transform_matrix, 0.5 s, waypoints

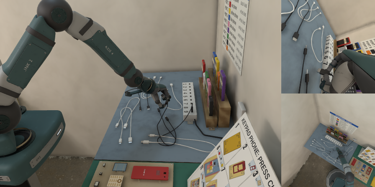R 525 392 73, 41 -9 -91, 39 92 9, 4, tips 18 33 107, 19 57 108, 7 45 63. Base. Camera 601 -485 606, -19 87 -46, 98 16 -11
matrix: -0.826 0.391 0.406 0.525 0.390 0.916 -0.088 0.392 -0.406 0.085 -0.910 0.073; gripper: 0.004; thumb: 0.018 0.033 0.107; index: 0.019 0.057 0.108; middle: 0.007 0.045 0.063
base: 0.000 0.000 0.000

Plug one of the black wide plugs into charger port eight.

matrix: -0.734 0.153 0.662 0.571 0.145 0.987 -0.068 0.416 -0.664 0.046 -0.746 0.088; gripper: 0.000; thumb: 0.020 0.044 0.101; index: 0.021 0.044 0.101
